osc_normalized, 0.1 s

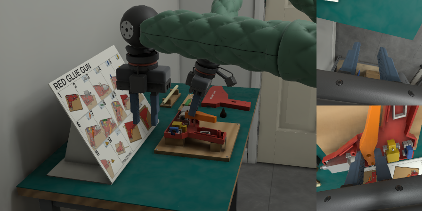R 679 78 97, 27 -3 -96, 13 99 0, 19. L 757 429 212, 0 0 -100, -99 13 0, 32. Base. Camera 574 1326 594, 16 -92 -36, -99 -16 -3

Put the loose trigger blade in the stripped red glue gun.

[0.000, 0.000, 0.000, 0.000, 0.000, 0.000, 0.83, 0.000, 0.002, -0.001, 0.000, 0.000, 0.000, 0.42, 0.000, 0.000, 0.000]
